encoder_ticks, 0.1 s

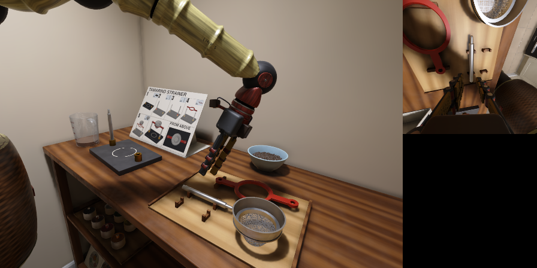R joints 46 56 12 54 4 82 41, 515 -468 108, -24 34 -91, -97 -8 23, 34. Torso joints 293. Base. Camera 80 -757 384, 76 56 -32, 60 -80 3
2566,2683,2181,2665,2090,2985,2515,34,293,0,0,2048

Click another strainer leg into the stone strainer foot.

2576,2691,2187,2658,2057,2938,2529,34,293,0,0,2048
